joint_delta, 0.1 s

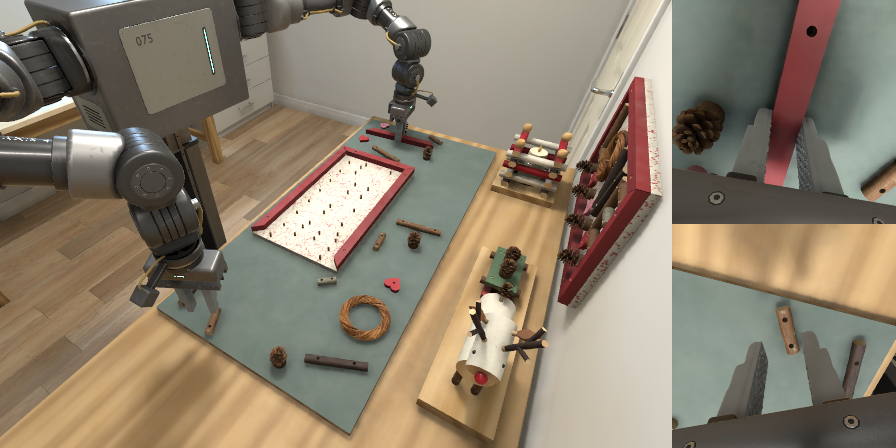R joints 104 41 -117 115 -70 2 39, 473 -294 93, 0 0 -100, -84 -54 0, 29. L joints 97 74 -119 99 -68 -2 -56, 411 550 27, 0 1 -100, 15 -99 0, 21. Torso joints 753. Base. Camera 886 -456 630, -44 59 -68, 81 59 0

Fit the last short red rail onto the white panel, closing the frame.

L506502503503491502501479 B500500500
